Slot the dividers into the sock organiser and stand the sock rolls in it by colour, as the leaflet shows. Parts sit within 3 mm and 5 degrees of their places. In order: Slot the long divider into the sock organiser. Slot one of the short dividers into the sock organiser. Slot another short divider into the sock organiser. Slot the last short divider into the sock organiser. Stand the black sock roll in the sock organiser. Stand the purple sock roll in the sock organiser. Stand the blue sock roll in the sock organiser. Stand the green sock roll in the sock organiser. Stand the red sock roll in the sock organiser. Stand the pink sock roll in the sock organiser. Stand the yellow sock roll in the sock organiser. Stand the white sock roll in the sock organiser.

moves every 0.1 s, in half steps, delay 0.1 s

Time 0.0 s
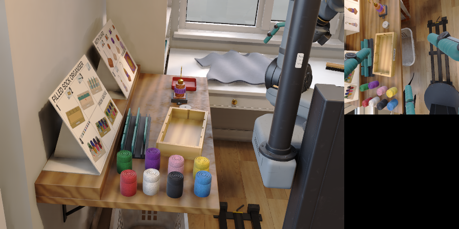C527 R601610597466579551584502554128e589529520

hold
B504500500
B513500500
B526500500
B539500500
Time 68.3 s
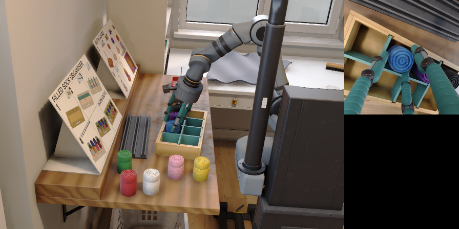C527 R512690608472595515416468545056e582588594

hold
hold
hold
hold
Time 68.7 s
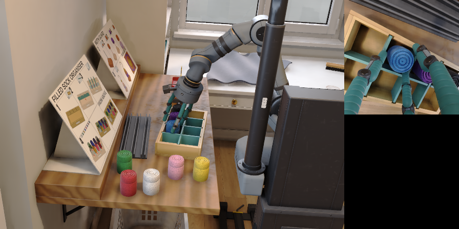C527 R512691608472595515416468545064e582588593

hold
hold
R500466500
R497436495500498500500
R481428474500492500500
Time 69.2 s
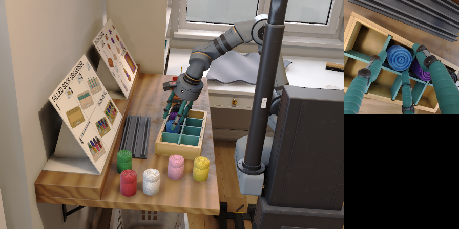C527 R512684608472595515416468544064e585587593

R463438450500488500508
R446462430500482500500
R435486418500478500500
R435500413501478502500
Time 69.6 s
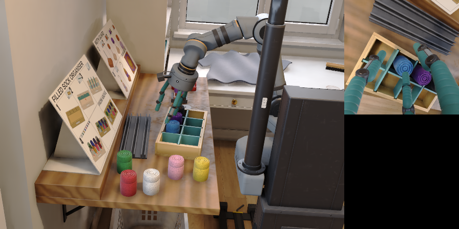C527 R501675594470595511411468533072e580587589

R435502413501478502500
R437500412499476503500
R436498415499476503500
R436498415499478503500
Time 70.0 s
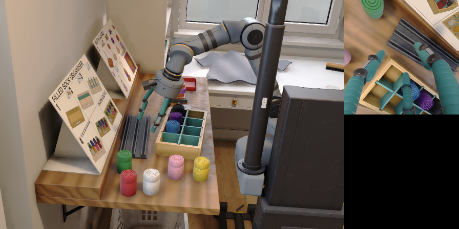C527 R487675575468595506407467517072e567590581

R436500415499478503500
R436504415499476503500
R441510419499478503500
R454524439499486503500
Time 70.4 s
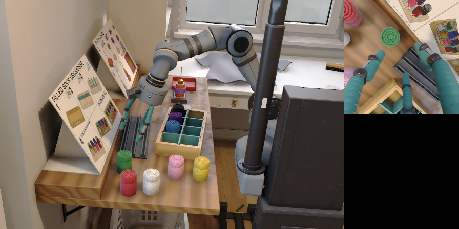C527 R474676557467594500406467502072e554595573

R470534460
R486522483
R497506495
R501500502
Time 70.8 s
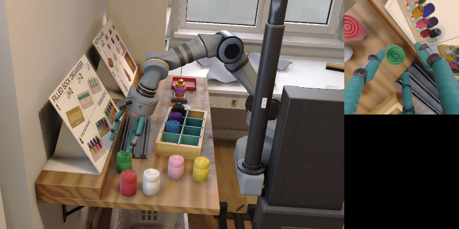C527 R470681551467594500406467500072e550597569

hold
R500504500
R501520497
R503538493500498500500
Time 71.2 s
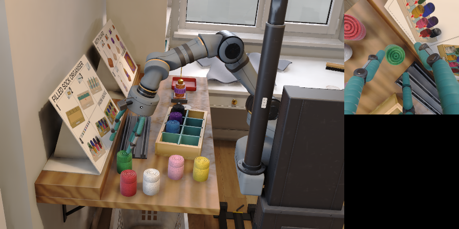C527 R470682551466594499406466500072e550598569

R501544494
R502542499
R500534500
R500524500500500500477
